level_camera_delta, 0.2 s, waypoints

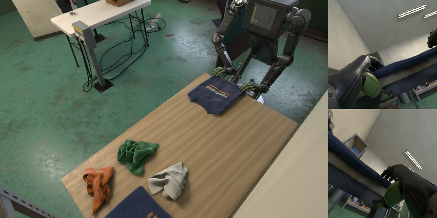R 367 1055 1213, -76 27 -59, -20 -96 -18, 71, tips 15 3 125, 21 89 125, 4 89 125, -13 90 122, -28 92 108. L 512 1054 1060, -90 25 -36, 20 96 17, 71, tips 15 -4 124, 21 -89 125, 4 -90 125, -12 -89 121, -27 -84 109. Base. Camera 1849, -3 76 65, 100 5 0

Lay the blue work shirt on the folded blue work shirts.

R500498501500500500492t500503500i500495500m500495500r500495500l500493501 L500499500500500500491t500496500i500506500m500505500r500505500l500504500 B500500500
